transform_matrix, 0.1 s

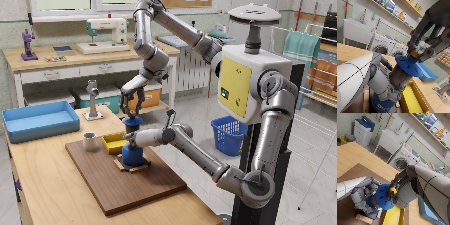R 567 -28 267, 0 -1 -100, 100 7 0, 16, tips 16 34 134, 26 66 135, 6 67 135, -11 47 60. L 565 -16 163, 10 -88 -46, -99 -11 -1, 42, tips 12 -11 134, 17 -90 135, 7 -49 67, -11 -47 60. Base. Camera 919 1141 818, -36 -84 -41, -92 38 4
right matrix: -0.071 0.997 -0.003 0.567 0.997 0.071 -0.010 -0.028 -0.010 -0.003 -1.000 0.267; gripper: 0.016; thumb: 0.016 0.034 0.134; index: 0.026 0.066 0.135; middle: 0.006 0.067 0.135; ring: -0.011 0.047 0.060
left matrix: 0.043 -0.994 0.099 0.565 -0.462 -0.108 -0.880 -0.016 0.886 -0.008 -0.464 0.163; gripper: 0.042; thumb: 0.012 -0.011 0.134; index: 0.017 -0.090 0.135; middle: 0.007 -0.049 0.067; ring: -0.011 -0.047 0.060
base: 0.000 0.000 0.000

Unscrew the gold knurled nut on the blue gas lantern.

right matrix: -0.449 0.893 -0.002 0.567 0.893 0.449 -0.003 -0.029 -0.002 -0.003 -1.000 0.267; gripper: 0.001; thumb: 0.019 0.064 0.122; index: 0.023 0.050 0.129; middle: 0.006 0.053 0.129
left matrix: 0.049 -0.994 0.095 0.565 -0.462 -0.106 -0.880 -0.018 0.885 -0.001 -0.465 0.162; gripper: 0.027; thumb: 0.014 -0.026 0.133; index: 0.017 -0.076 0.134; middle: 0.007 -0.049 0.068; ring: -0.011 -0.046 0.060
